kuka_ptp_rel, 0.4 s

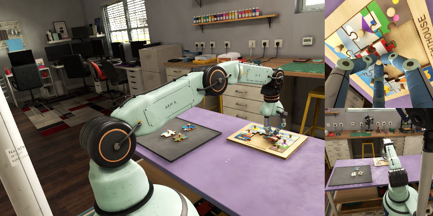R joints 102 75 34 7 71 -125, -181 -703 869, -3 -3 -100, 93 36 -4, 7, tips 0 -12 146, 11 6 146, -9 5 146. Torso joints 270. Base. Camera -530 262 1379, 69 -64 -34, -71 -69 -13

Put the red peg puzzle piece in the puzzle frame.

PTP_REL {A1 -0.07, A2 0.65, A3 -0.64, A4 0.12, A5 0.17, A6 0.22}
GRIP(0.0)
SET_index({index_x -0.5, index_y 1.5, index_z -0.9})
